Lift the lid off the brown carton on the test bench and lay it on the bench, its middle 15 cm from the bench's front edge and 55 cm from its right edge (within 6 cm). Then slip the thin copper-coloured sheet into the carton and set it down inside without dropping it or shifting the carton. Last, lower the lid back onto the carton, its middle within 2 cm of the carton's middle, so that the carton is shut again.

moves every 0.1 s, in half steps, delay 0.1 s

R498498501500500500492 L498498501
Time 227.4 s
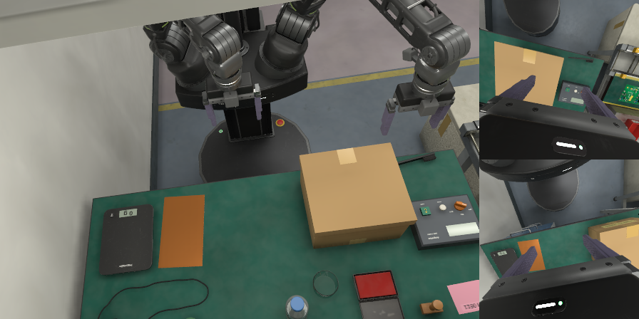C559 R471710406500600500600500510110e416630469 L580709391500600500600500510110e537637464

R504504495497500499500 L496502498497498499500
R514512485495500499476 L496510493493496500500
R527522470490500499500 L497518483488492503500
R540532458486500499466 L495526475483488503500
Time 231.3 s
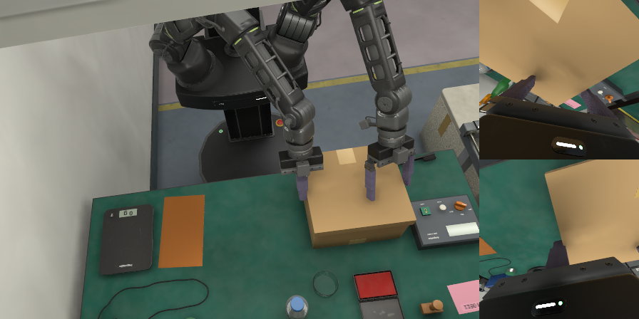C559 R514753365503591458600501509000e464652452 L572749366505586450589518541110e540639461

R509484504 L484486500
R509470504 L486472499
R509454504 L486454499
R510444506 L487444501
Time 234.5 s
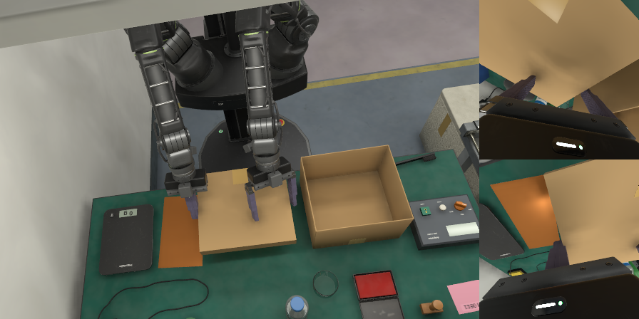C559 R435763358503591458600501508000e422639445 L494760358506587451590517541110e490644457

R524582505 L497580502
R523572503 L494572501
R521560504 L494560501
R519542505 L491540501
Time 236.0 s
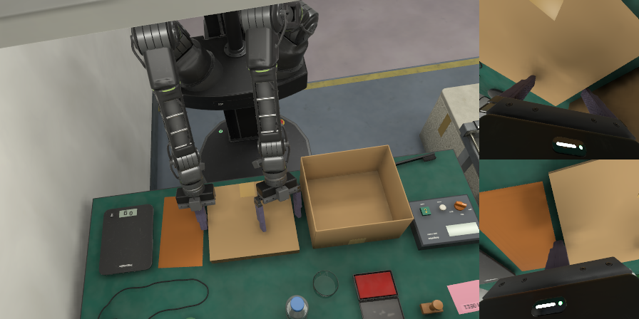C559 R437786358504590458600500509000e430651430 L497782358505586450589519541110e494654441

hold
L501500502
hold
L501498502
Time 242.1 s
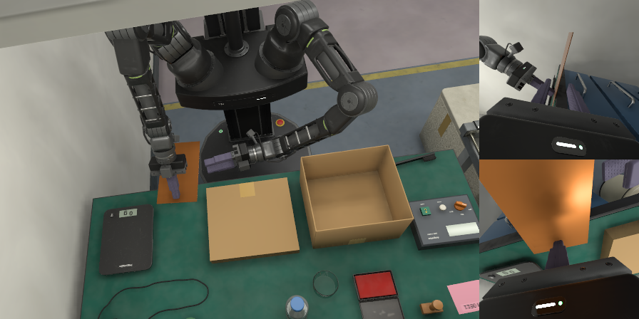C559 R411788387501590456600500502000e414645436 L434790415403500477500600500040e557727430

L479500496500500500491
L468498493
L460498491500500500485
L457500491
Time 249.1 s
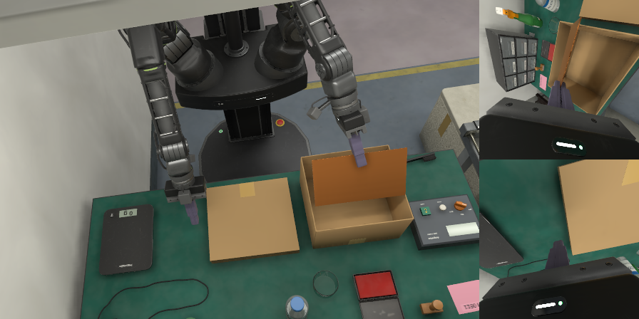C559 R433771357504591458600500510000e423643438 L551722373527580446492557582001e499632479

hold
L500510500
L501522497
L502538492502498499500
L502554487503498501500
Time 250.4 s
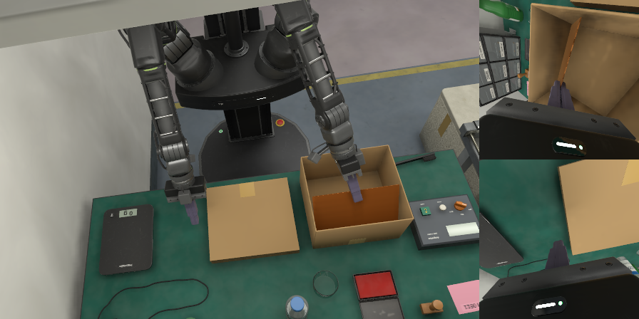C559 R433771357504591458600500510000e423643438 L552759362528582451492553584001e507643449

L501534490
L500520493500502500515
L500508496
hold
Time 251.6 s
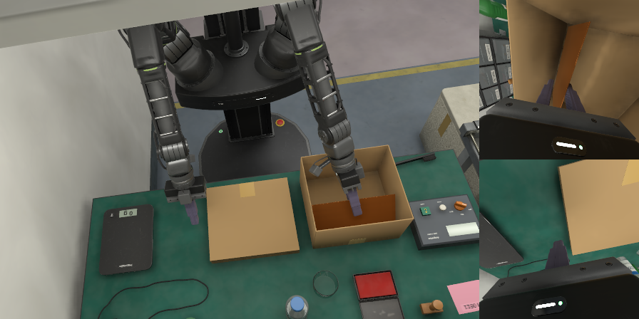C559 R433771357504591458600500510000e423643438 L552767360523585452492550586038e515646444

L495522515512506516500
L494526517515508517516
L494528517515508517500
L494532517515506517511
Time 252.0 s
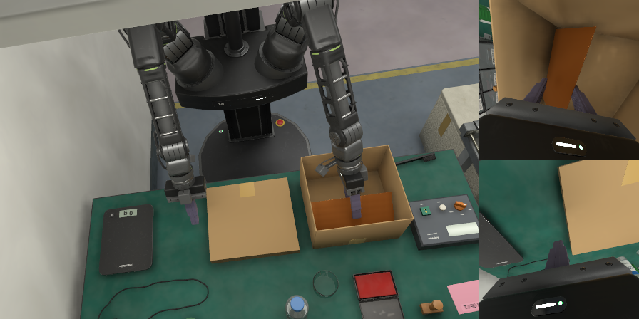C559 R433771357504591458600500510000e423643438 L551773363510592461491540591064e525648443

L496538516514504512500
L496538516513504511507
L496534514511502510500
L498528515509502507500
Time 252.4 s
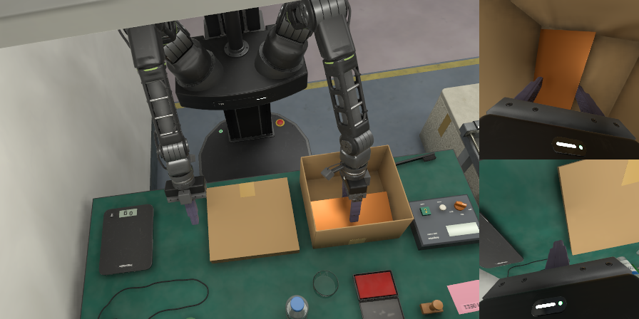C559 R433771357504591458600500510000e423643438 L550782367500596471491529595080e530653438

L498516515507502503500
L498506515
L498500513
L499498510
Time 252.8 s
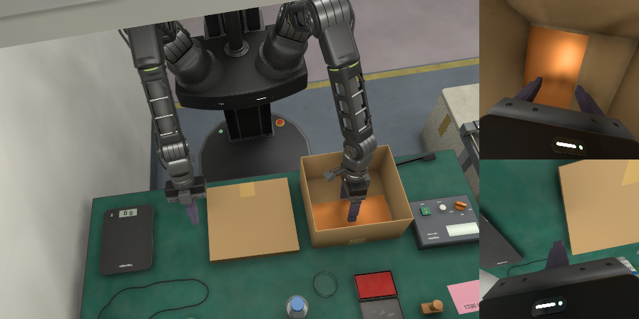C559 R433771357504591458600500510000e423643438 L549785369497597475491525596080e531654437

L499500505503500501500
hold
L501498502500500500500
hold
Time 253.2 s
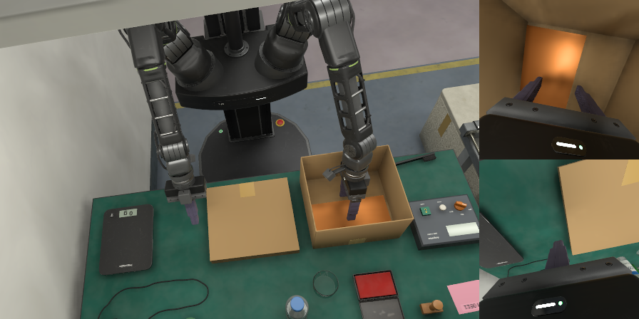C559 R433771357504591458600500510000e423643438 L549785370497597476491524597080e531654437

L500496500499500498503
L493482488496504498500
L487464478493510497507
L478438478491518493500
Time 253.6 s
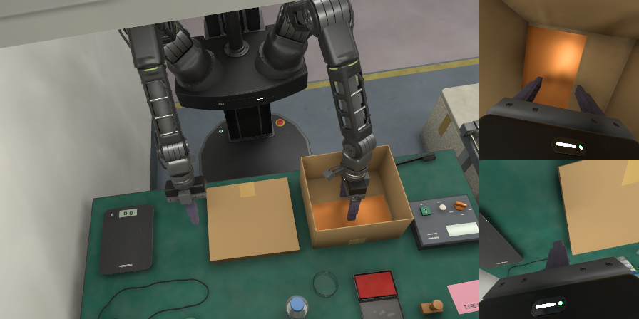C559 R433771357504591458600500510000e423643438 L548782368497596474493526596087e530652439

L465418484489524490500
L458412492490526487500
L455412499491528485505
L453412502491528485500
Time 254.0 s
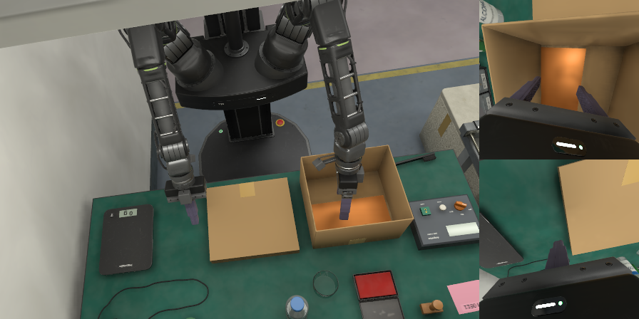C559 R433771357504591458600500510000e423643438 L541765365500594467513533593091e524642450

L452414505492528486503
L445420505492528486500
L438428502491528485504
L428438496493526483500
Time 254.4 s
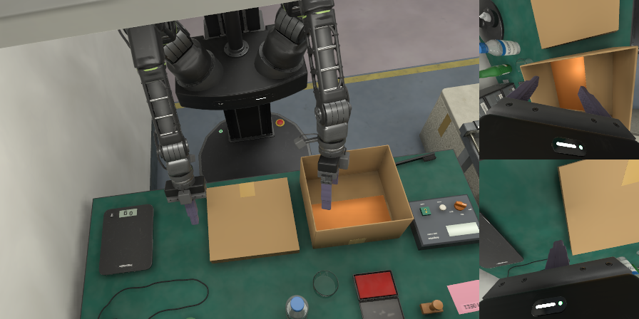C559 R433771357504591458600500510000e423643438 L531748365502592461534537586095e520636460

L419450492495526484505
L410468486496524486500
L408490482497522488504
L417518482498524485500
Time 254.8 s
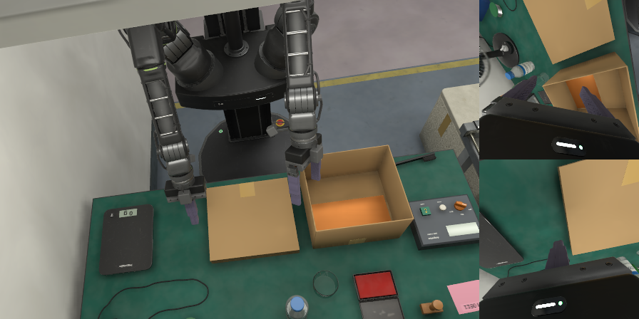C559 R433771357504591458600500510000e423643438 L510737362504589455557535574108e508634466

L431540485498528485500
L453558488498530485500
L472572491496530486500
L488584495496530486500
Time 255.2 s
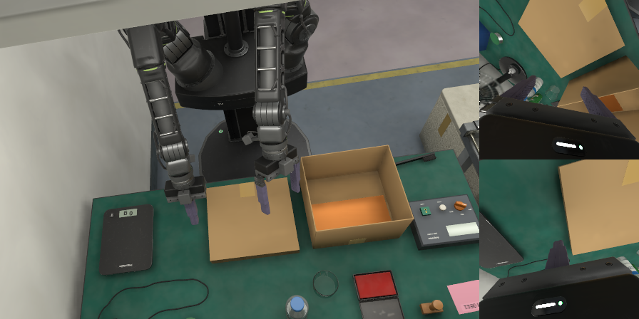C559 R433771357504591458600500510000e423643438 L498746359506589454573528562108e501638461

L502586499496528486500
L507570500496524489500
L507550500498516492500
L504526502500508496500
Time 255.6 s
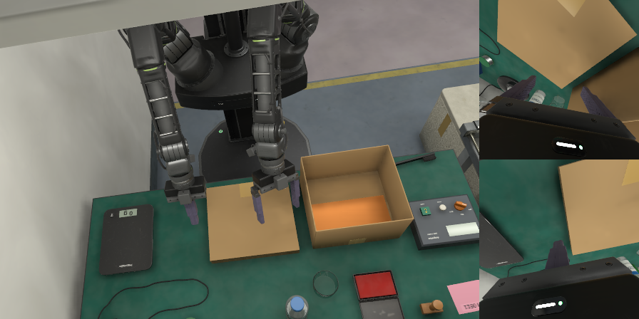C559 R433771357504591458600500510000e423643438 L497765358505587451588520543108e496645450

L502508503
R501498502
hold
R501502502 L501500502
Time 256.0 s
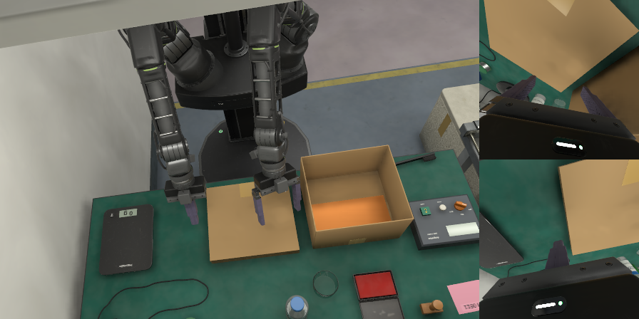C559 R433771357504591458600500510000e423643438 L497767358505587450589518541108e496646449

R505512501 L500512500
R511526503 L500526500
R515540502 L501542502
R516548504 L501550502498502501500
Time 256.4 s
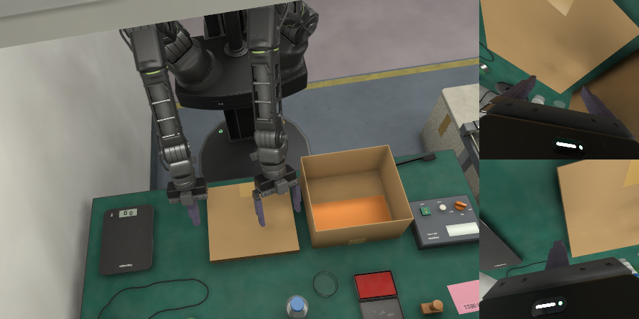C559 R434775357504591458600500510000e425645436 L497771358505587451589518542108e495648447

R512544505 L501544502
R507534503 L499532503
R507522503 L495520503
R511512503 L491512501
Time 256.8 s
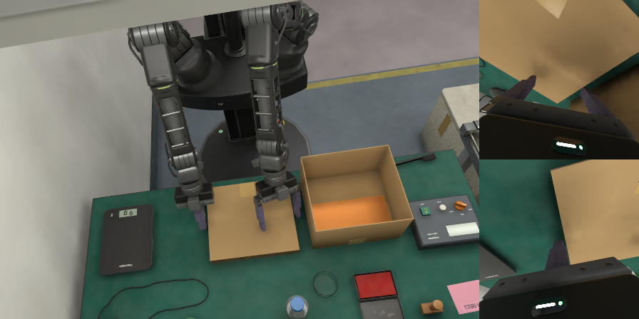C559 R436784358504591458600500510000e429650431 L497780358504587450589519541108e493653442

R514506504 L488506500
R515500502 L487502501
hold
R514496504 L487494501
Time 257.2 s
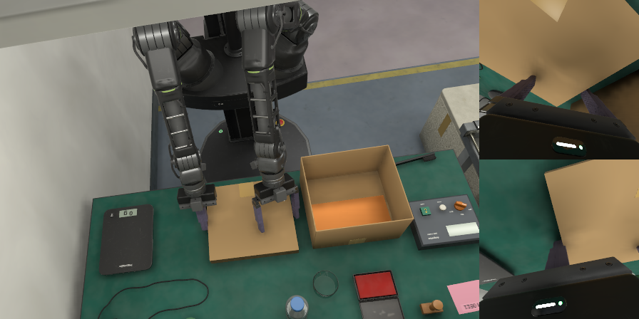C559 R438786358503591458600500509000e431652430 L496782358506587450590517541109e491655442

R511480503 L486480499
R508460502 L483460499
R505442501 L481440500
R505430501 L481426500
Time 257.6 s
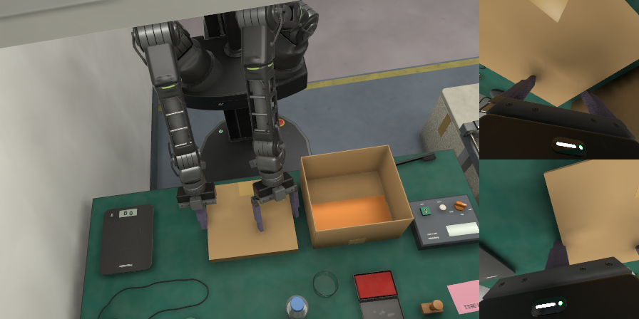C559 R437781358503591458600501509000e430647434 L495777358506587450590517541110e492651446

R504420502 L481418500
R504414502 L481414500
R504412502 L480412498
R503412501 L480410498
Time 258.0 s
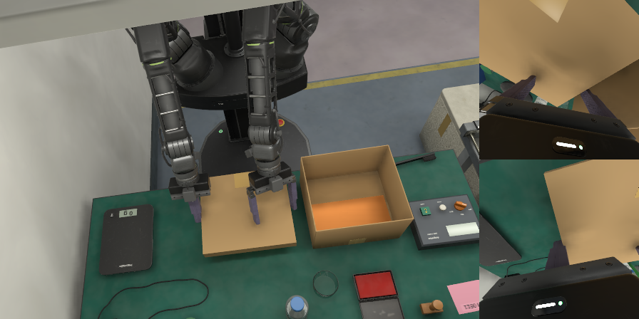C559 R436764358503591458600501509000e424639445 L493760358506587450590517540110e495643455

R504412500 L480410498e527472538
R508412502 L484412500e529474534
R524416505 L499416503
R544424504 L520424502
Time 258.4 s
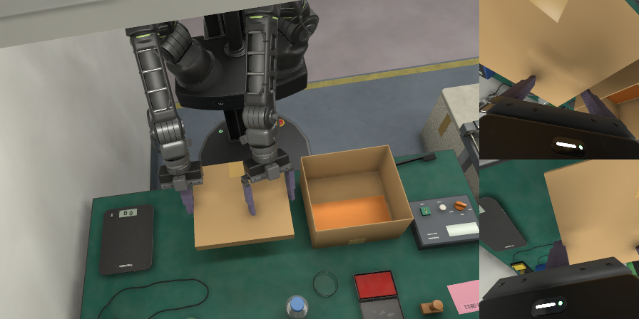C559 R435745358503591458600501509000e419634455 L492741357506587450590517540110e501636463

R571448507500500500500 L549450504500498504500
R596474508 L571478507501498506500
R606490509503498501500 L583494507
R608496510 L584498508501500506500
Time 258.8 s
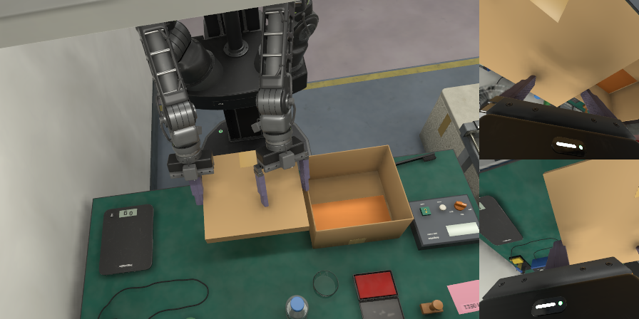C559 R446737358502591458600502508000e424633458 L504733358505587451589518541110e510634466

R607498511 L582500509
R607496511500498500500 L584502508500498504500
R607496511 L584502508500498504500
R607498511502498499500 L584502508
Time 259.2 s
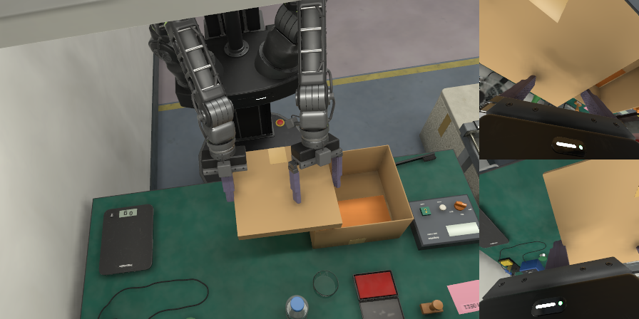C559 R467737360500592460600504509000e437636457 L525734360504588452589519541109e523633467

R607498511 L584500508500498504500
R607498511 L584500508501498506500
R605498512502496499500 L582500509
R605498512 L582502509502500503500
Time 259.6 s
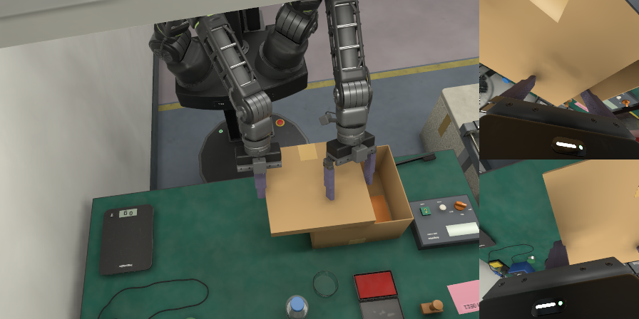C559 R491737362499592461599505509000e452642455 L549735362502588453589520542109e536635468

R605498512 L583500507502500503500
R602498512499498498500 L579502507
R585498510500498500500 L561500505500498504500
R563496509 L541500506
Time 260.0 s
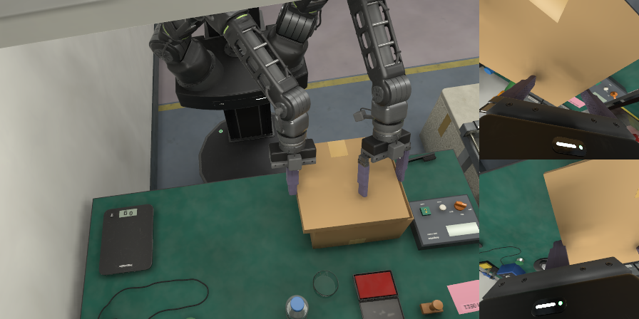C559 R511738363498592462599506510000e463650453 L569736364501589454588520542109e542638466

R537496508 L514498504
hold
hold
hold
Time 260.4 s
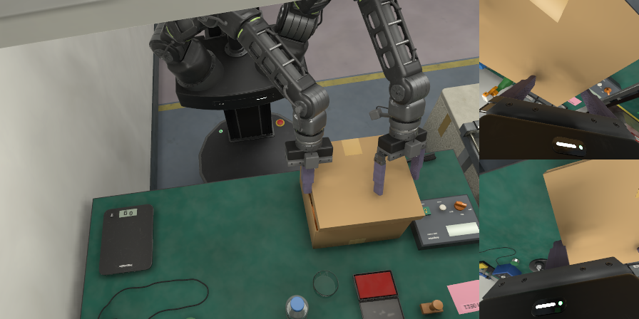C559 R516738364497593462599507510000e465652453 L574736364501589454588521542110e543638466

R510504506501500497500 L487510501500500504500
R509514507500500500500 L486522499501502506500
R509518507 L486524499
R509516507 L487520501
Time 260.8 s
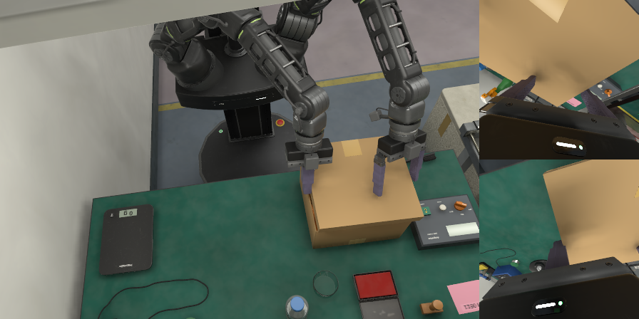C559 R516740364497593462599507509000e466653452 L574739364500589454588521542109e544639464

R505512509 L481512504
R502506511 L480506505
R502500511 L478502506
R502498511 L479500508
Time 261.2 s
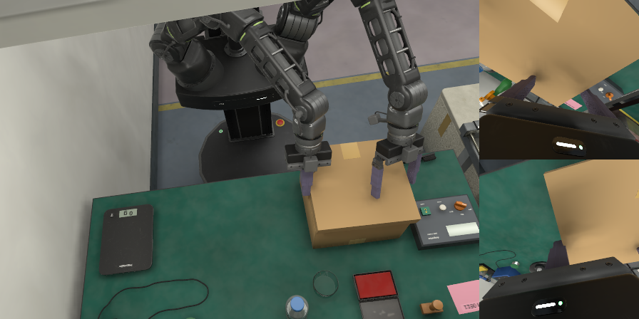C559 R515743365496593462599508509000e466653453 L573743365500589454588522541109e544640463

R502502511497500495500 L478502506498500501500
R503508510496500493500 L480502505497500499500
R504512507496498493500 L481504504495498499500
R509516507496498493500 L485508502495498499500
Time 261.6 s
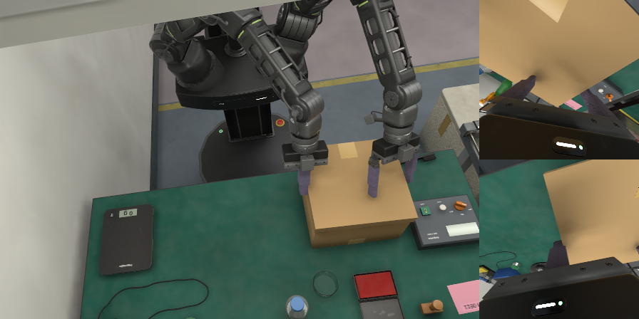C559 R514745366498592461599506509000e466652454 L572744366501589453589521541110e544639465

R510520506496500493500 L487512501497500499500
R511522503 L488518500497500499500
R513524502499498494500 L490522499
R513522502 L490520499498500501500
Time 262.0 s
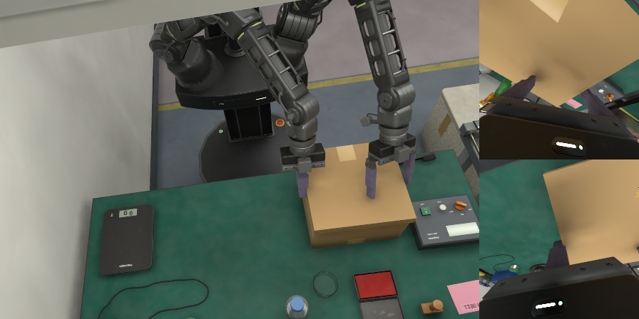C559 R514751366500591459600503508000e467652454 L572748366504587451589519541109e544640464

R512512505 L488510500
hold
R510496506
hold
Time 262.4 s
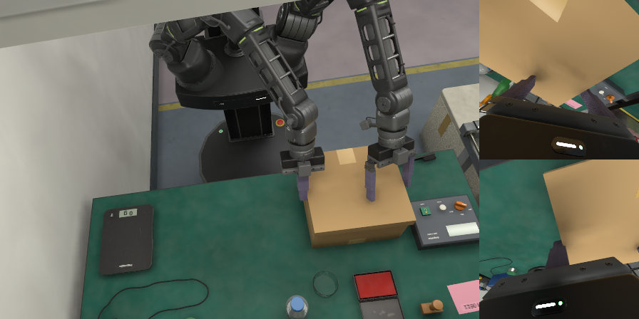C559 R514754366502591458600502509000e467653454 L572750365505586450590518540109e544640463

R509496504 L487500501
R499496503 L496500500
R490492503498498497510 L507494503
R479478508499500498508 L513480511
R474460515500500500518 L517462520
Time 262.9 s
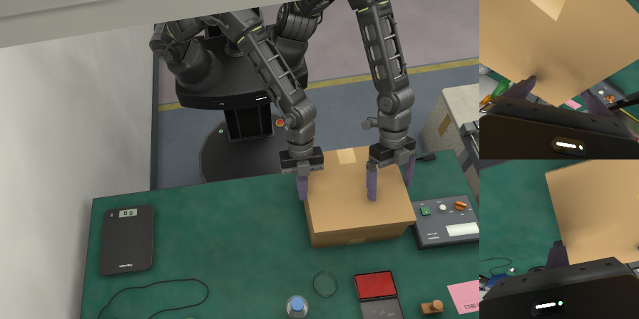C559 R513753366503591458600501509000e465650455 L574749366504587450590519540108e546640464

R477446523 L514446527
R480438528500500500528 L509436532
R482434529 L507434531
R484436528500500500528 L508436530
